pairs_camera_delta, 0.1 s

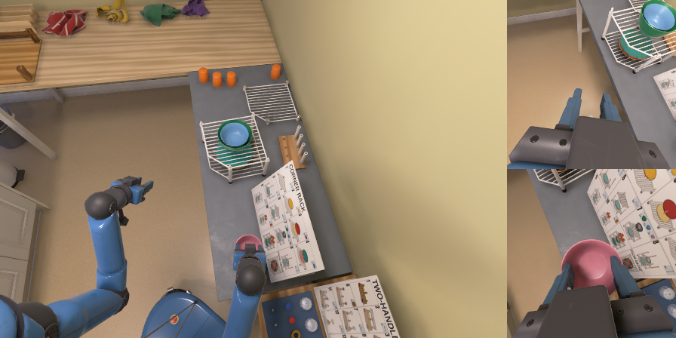R -16 272 901, -4 -4 100, 100 7 5, 63. L -384 51 938, 13 -21 97, 96 28 -6, 34. Base. Camera 1997, 7 -44 -90

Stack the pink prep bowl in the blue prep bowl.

R: position x=+0 y=+0 z=+0 grip=+8 | L: position x=+0 y=+0 z=+0 | base forward=+0 left=+10 turn_left=-1.5
